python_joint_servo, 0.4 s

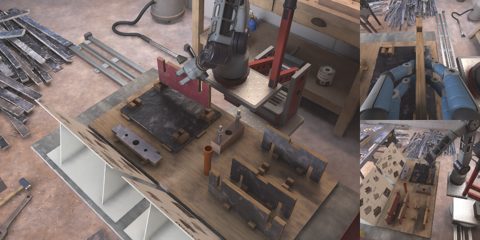R joints -27 3 136 -40 68 -129, 591 -10 1054, 1 -66 -75, -100 -2 0, 8, tips 18 -11 146, 18 13 146, -18 13 146, -18 -11 146. Torso joints 399. Camera 1382 783 1984, -48 -49 -73, -70 71 -2
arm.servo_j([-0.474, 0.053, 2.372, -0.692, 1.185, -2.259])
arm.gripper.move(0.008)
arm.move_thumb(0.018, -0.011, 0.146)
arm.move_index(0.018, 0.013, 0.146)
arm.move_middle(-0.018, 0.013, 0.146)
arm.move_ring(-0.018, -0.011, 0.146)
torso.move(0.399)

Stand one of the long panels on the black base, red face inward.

arm.servo_j([-0.463, 0.087, 2.375, -0.690, 1.156, -2.249])
arm.gripper.move(0.000)
arm.move_thumb(0.018, 0.020, 0.126)
arm.move_index(0.018, -0.032, 0.114)
arm.move_middle(-0.018, -0.032, 0.113)
arm.move_ring(-0.018, 0.031, 0.115)
